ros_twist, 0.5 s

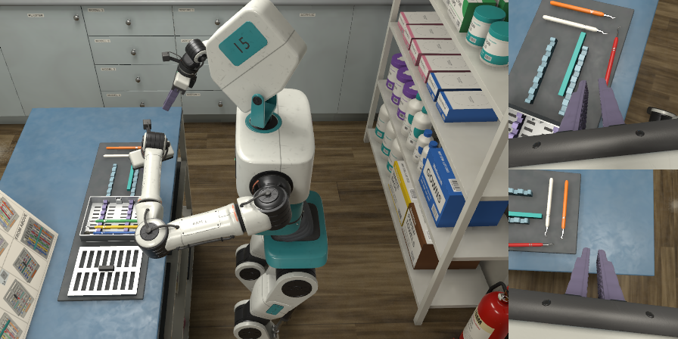R 404 -380 149, 47 -2 -88, -5 -100 0, 13. L 443 -117 85, 24 -46 -85, -89 -46 -1, 18. Base. Camera 114 1128 1299, -1 -72 -70, -100 0 2

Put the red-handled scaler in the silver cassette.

right_twist: {linear: {x: 0.000, y: 0.000, z: 0.000}, angular: {x: 0.00, y: 0.00, z: 0.00}}
right_gripper: {position: 0.013}
left_twist: {linear: {x: -0.018, y: -0.104, z: -0.030}, angular: {x: 0.00, y: 0.01, z: -0.65}}
left_gripper: {position: 0.018}
cmd_vel: {linear: {x: 0.000, y: 0.000}, angular: {z: 0.000}}
